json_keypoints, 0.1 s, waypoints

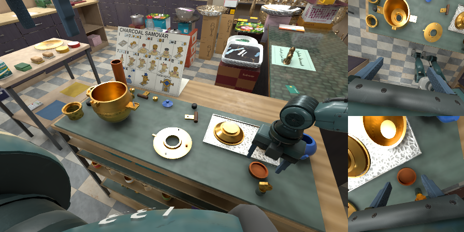R 454 -124 72, 0 -1 -100, -25 -97 1, 76. L 318 382 436, 0 0 -100, 0 -100 0, 110. Base. Head 23 44. Camera 104 32 520, 66 28 -69, 39 -92 0
{"right": {"points": [453.9, -122.8, 191.6, 466.3, -77.9, 71.1, 442.4, -170.4, 72.1]}, "left": {"points": [317.8, 381.7, 556.2, 317.8, 316.5, 436.3, 317.8, 446.5, 436.1]}, "base": [0.0, 0.0, 0.000], "head": [0.406, 0.769]}

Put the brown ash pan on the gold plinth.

{"right": {"points": [453.1, -123.4, 188.4, 465.4, -78.9, 67.8, 440.6, -171.2, 69.1]}, "left": {"points": [317.9, 381.7, 555.8, 317.9, 316.6, 435.9, 317.9, 446.6, 435.8]}, "base": [0.1, 0.1, 0.000], "head": [0.405, 0.760]}
